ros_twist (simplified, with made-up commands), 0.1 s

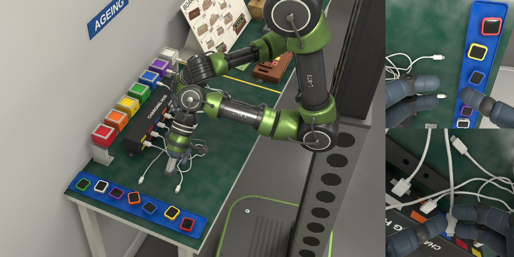R 432 -9 85, 19 17 -97, -67 74 0, 5, tips 0 -11 129, 12 11 130, -12 12 131. L 336 290 158, 8 -1 -100, 14 99 0, 22, tips 0 20 129, 12 -19 130, -12 -19 130. Base. Camera 36 1174 1292, 19 -67 -72, -96 -27 0

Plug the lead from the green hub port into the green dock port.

right_twist: {linear: {x: 0.093, y: -0.006, z: 0.022}, angular: {x: 0.01, y: -0.01, z: -0.38}}
right_gripper: {position: 0.000}
right_thumb: {thumb_x: 0.000, thumb_y: 0.000, thumb_z: 0.000}
right_index: {index_x: 0.000, index_y: 0.000, index_z: 0.000}
right_middle: {middle_x: 0.000, middle_y: 0.000, middle_z: 0.000}
left_twist: {linear: {x: 0.000, y: 0.000, z: 0.000}, angular: {x: 0.00, y: 0.00, z: 0.00}}
left_gripper: {position: 0.022}
left_thumb: {thumb_x: 0.000, thumb_y: 0.000, thumb_z: 0.000}
left_index: {index_x: 0.000, index_y: 0.000, index_z: 0.000}
left_middle: {middle_x: 0.000, middle_y: 0.000, middle_z: 0.000}
cmd_vel: {linear: {x: 0.000, y: 0.000}, angular: {z: 0.00}}
